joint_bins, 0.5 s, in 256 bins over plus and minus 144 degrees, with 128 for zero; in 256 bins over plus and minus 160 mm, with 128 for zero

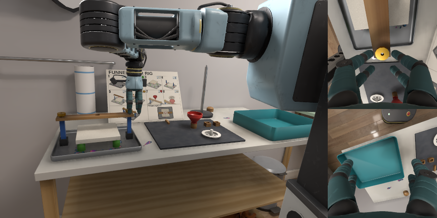R joints 108 54 -93 108 -76 98 145, 441 -208 289, 0 0 -100, 0 100 0, 112, tips 19 -66 131, 19 66 131, -19 66 131, -19 -66 131. L joints 93 101 -101 112 -94 83 24, 348 480 135, 0 0 -100, 97 22 0, 34, tips 19 25 131, 19 -25 131, -19 -24 131, -19 25 131. Torso joints 714. Base. Camera -390 389 338, 96 -4 -26, -3 -100 6

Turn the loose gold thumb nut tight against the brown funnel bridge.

128 128 128 128 128 128 128 255 128 128 128 128 128 128 128 128 128 128 128 128 125 126 131 124 129 127 178 77 128 128 128 128 128 128 128 128 128 128 128 128 128 128 128 128
